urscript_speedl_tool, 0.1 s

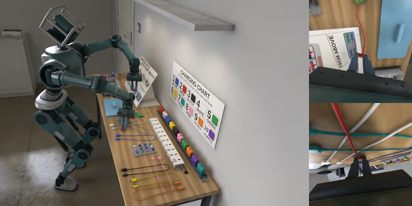R -143 894 1256, -11 69 -71, 99 0 -15, 11. L -103 788 1615, 1 100 -1, -100 1 3, 16. Base. Camera 910, 3 49 87, 100 -6 0

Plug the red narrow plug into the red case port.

speedl(in_tool([-0.109, 0.000, -0.104, 0.00, 0.00, 0.00]), a=5) # right
rq_move(255) # right
speedl(in_tool([0.000, 0.000, 0.000, 0.00, 0.00, 0.00]), a=5) # left
rq_move(254) # left
set_base([0.000, 0.000, 0.00])
